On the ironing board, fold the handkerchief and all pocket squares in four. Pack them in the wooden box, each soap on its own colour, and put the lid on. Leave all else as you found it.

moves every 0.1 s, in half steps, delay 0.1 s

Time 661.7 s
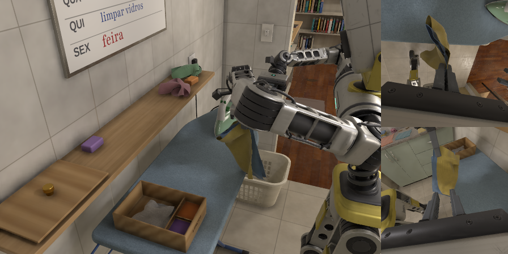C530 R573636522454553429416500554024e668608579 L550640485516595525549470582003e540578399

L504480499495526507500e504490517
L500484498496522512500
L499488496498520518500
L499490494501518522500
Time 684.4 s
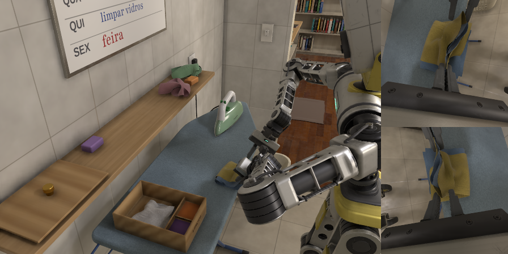C530 R558690497443576468419453534020e617623576 L546690473471575560577555468003e541623375

R521476511
R524464515
R521456521499500496500e534460519
R515448526495498493500e538442519
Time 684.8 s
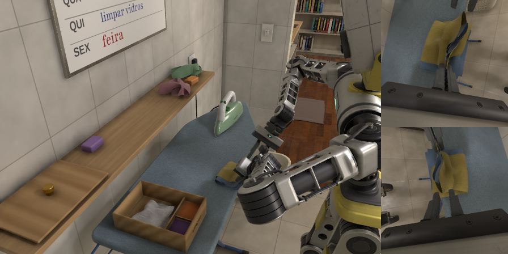C530 R562685499443576468419453534020e622620578 L546690473471575560577555468003e541623375

R510444530493498489500
R508442529492498487500
R506442529490498487500
R506442531488498486500
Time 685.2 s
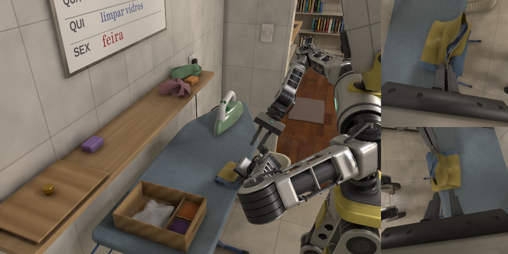C530 R564675504448578465416459535020e631607581 L546690473471575560577555468003e541623375

R506444531485504488500
R508444531483510490500
R508446533483516492500
R507446535483520492500
